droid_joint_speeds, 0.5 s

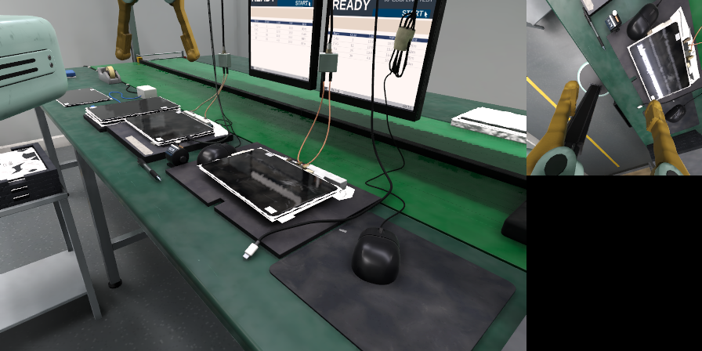R joints 23 24 112 0 44 -23, 314 -110 1021, 0 0 -100, 0 -100 0, 100. Torso joints 823. Camera -237 -334 1090, 89 8 -45, 10 -100 1

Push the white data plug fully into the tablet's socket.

[0.00, 0.03, 0.02, 0.00, -0.05, 0.00, 0.00, -0.091]
